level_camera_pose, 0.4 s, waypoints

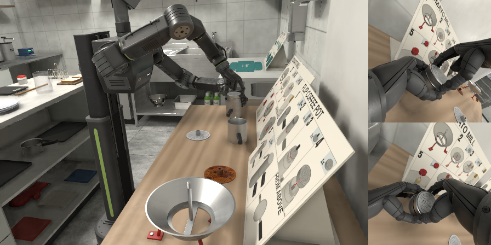R 206 352 1184, -2 100 -1, 79 1 -62, 57, tips 15 5 104, 21 75 105, 6 76 106, -9 36 47, -19 35 42. L 207 378 1187, -40 9 -91, -92 -7 40, 60, tips 13 -5 105, 18 -75 107, 3 -79 105, -10 -80 102, -23 -77 91. Base. Camera 461, -2 38 93, 100 6 0
R552588546498600499579501438057t500500500i500500500m500500500r500500500l500500500 L552595547460509409408493540060t500500500i500500500m500500500r500500500l500500500 B500500500

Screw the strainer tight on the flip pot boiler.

R552587546500600500600500495063t500497500i500503500m500504500 L552595547460509409408493539045t501465493i499511500m500510499r499505501l500503501
